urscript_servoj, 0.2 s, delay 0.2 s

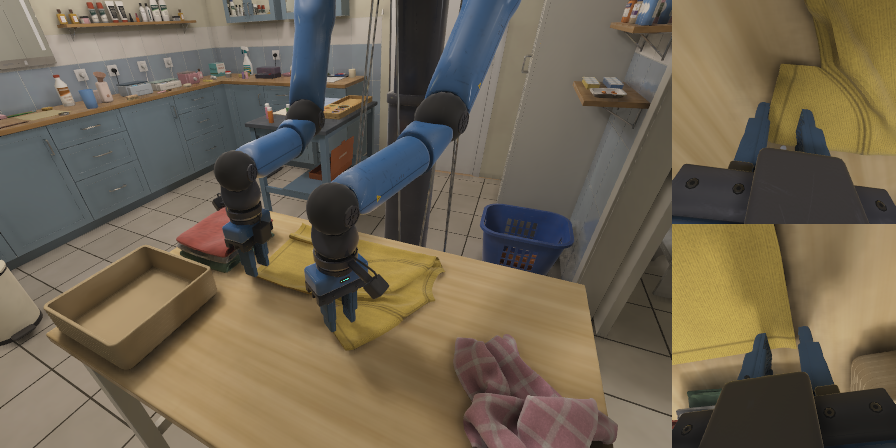R joints -8 18 76 0 -94 -82, 543 -149 834, 0 0 -100, 100 1 0, 30. L joints -14 31 55 0 -87 -107, 598 85 834, 0 0 -100, -85 52 0, 30. Torso joints 740. Base. Camera 951 287 1284, -74 -42 -53, -46 89 -5
servoj([-0.1418, 0.3159, 1.3290, 0.0006, -1.6435, -1.4344]) # right
rq_move(174) # right
servoj([-0.2480, 0.5474, 0.9614, -0.0004, -1.5120, -1.8737]) # left
rq_move(175) # left
set_torso([0.740])
set_base([0.000, 0.000, 0.0000])

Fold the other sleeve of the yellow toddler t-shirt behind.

servoj([-0.1417, 0.3163, 1.3041, 0.0006, -1.6184, -1.4346]) # right
servoj([-0.2480, 0.5538, 0.9230, -0.0003, -1.4791, -1.8732]) # left
